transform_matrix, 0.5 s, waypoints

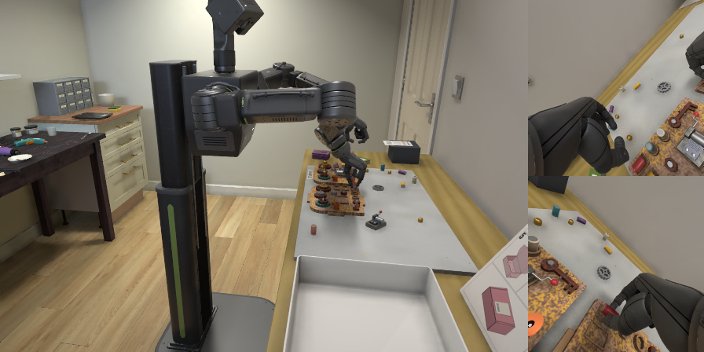R 468 78 867, 0 1 -100, 100 -1 0, 4, tips 13 27 105, 14 50 106, 5 38 53, -8 36 47, -19 35 43. L 481 282 949, 0 -1 -100, -99 17 0, 6, tips 15 -26 90, 15 -53 91, 5 -36 62, -9 -34 55, -19 -34 49. Base. Camera 348 -1101 1314, -15 93 -35, 99 16 0
right matrix: 0.011 1.000 0.000 0.468 1.000 -0.011 0.005 0.078 0.005 0.000 -1.000 0.867; gripper: 0.004; thumb: 0.013 0.027 0.105; index: 0.014 0.050 0.106; middle: 0.005 0.038 0.053; ring: -0.008 0.036 0.047; little: -0.019 0.035 0.043
left matrix: -0.168 -0.986 0.000 0.481 -0.986 0.168 -0.006 0.282 0.006 0.000 -1.000 0.949; gripper: 0.006; thumb: 0.015 -0.026 0.090; index: 0.015 -0.053 0.091; middle: 0.005 -0.036 0.062; ring: -0.009 -0.034 0.055; little: -0.019 -0.034 0.049
base: 0.000 0.000 0.000

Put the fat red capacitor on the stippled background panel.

right matrix: 0.019 1.000 -0.001 0.468 1.000 -0.019 0.006 0.077 0.006 -0.001 -1.000 0.859; gripper: 0.000; thumb: 0.014 0.037 0.102; index: 0.015 0.041 0.103; little: -0.018 0.034 0.043
left matrix: -0.168 -0.986 -0.001 0.481 -0.986 0.168 -0.004 0.282 0.004 0.000 -1.000 0.949; ring: -0.009 -0.034 0.056; little: -0.018 -0.034 0.048
